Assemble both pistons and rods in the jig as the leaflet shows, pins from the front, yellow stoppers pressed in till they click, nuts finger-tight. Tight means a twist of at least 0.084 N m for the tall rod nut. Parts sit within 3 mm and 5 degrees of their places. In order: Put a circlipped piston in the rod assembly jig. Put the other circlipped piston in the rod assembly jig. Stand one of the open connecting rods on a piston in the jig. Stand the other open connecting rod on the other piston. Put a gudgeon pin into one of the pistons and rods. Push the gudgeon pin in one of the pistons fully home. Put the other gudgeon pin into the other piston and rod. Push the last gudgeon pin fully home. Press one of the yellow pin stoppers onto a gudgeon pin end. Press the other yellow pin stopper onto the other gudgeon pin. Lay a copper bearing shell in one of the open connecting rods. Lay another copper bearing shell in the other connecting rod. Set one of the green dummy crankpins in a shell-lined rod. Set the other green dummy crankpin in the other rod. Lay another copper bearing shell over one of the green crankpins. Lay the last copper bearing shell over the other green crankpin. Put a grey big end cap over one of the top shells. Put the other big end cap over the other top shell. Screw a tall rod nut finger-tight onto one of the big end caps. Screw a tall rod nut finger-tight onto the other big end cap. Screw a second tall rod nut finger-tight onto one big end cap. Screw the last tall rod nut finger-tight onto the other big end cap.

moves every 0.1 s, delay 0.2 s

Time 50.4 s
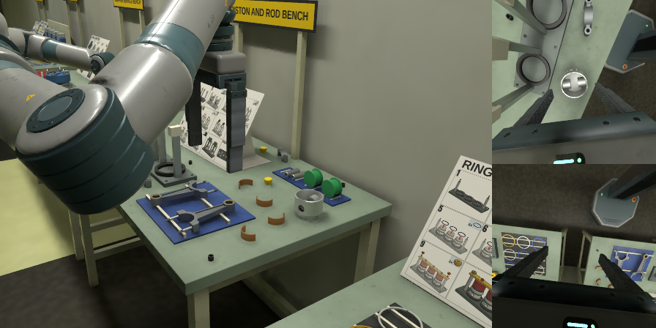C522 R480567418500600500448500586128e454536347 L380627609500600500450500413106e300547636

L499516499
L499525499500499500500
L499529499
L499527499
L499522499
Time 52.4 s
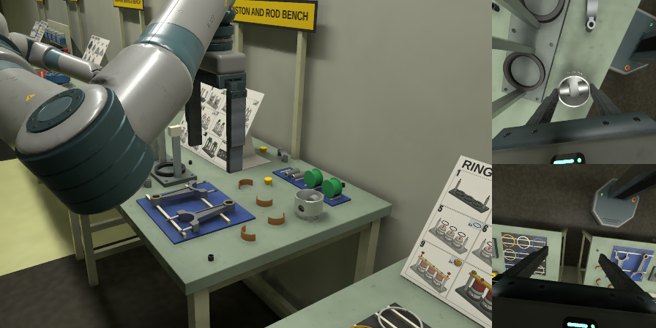C522 R480567418500600500448500586128e454536347 L380639608500600500451500413076e302552636

hold
L499500500500500500500
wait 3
L499490500
L499480500500499500500
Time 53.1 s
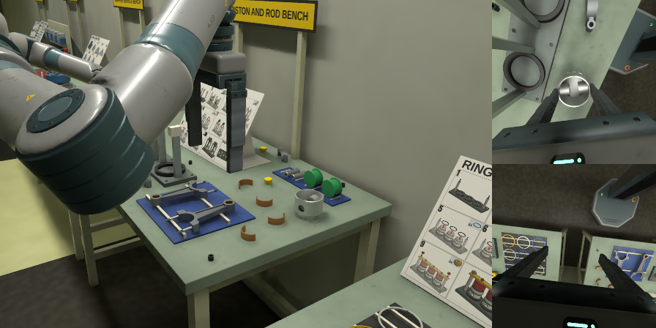C522 R480567418500600500448500586128e454536347 L380639608500600500451500413076e302552636

L499470500500494499500
L499466499500487500500
L499468499500476500500
L500473500500466500500
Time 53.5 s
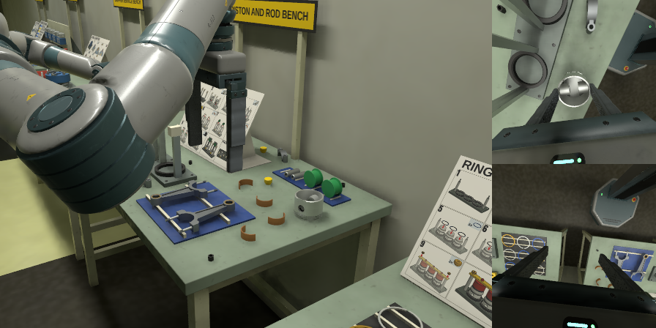C522 R480567418500600500448500586128e454536347 L380632609500600500455500410076e301550636

L499479501500458500500e499492501
L499483501500454500500
L500485503500452500500
L501487503500451500500
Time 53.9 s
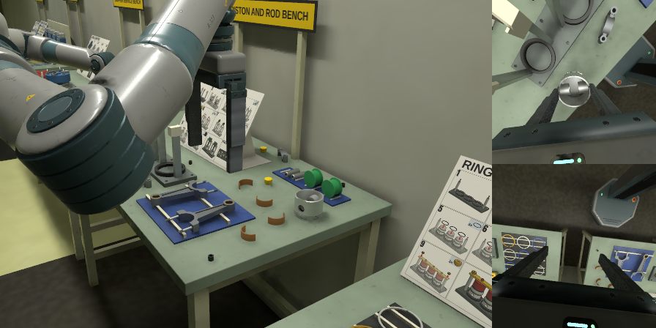C522 R480567418500600500448500586128e454537347 L380626609500600500493500400076e300547636

L503490505500451500500
L505493506500451500500
L507496506500451500500
L508497506500451500500
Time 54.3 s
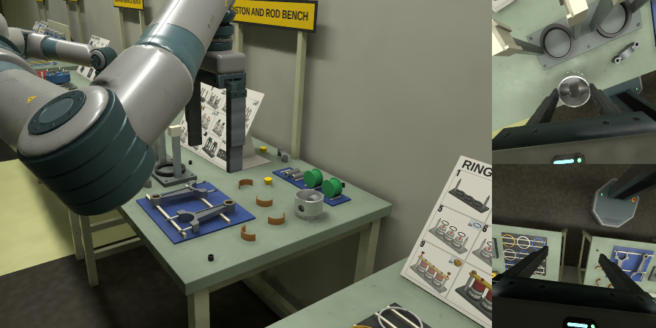C522 R480567418500600500448500586128e454537347 L381623610500600500538500407076e300547636

L509497506500451499500
L509498505500452499500e508501501
L508498505500452499500e508500501
L509499506500451500500e509500502
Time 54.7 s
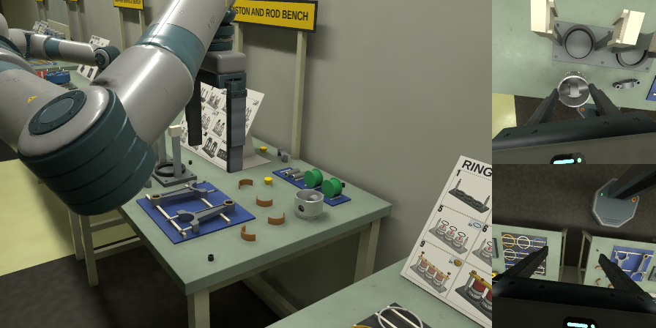C522 R480567418500600500448500586128e454537347 L383622612500600500582500443076e302548636

L509499506500451500500
L510499507500451500500
L510499507500451500500
L511499507500452500500
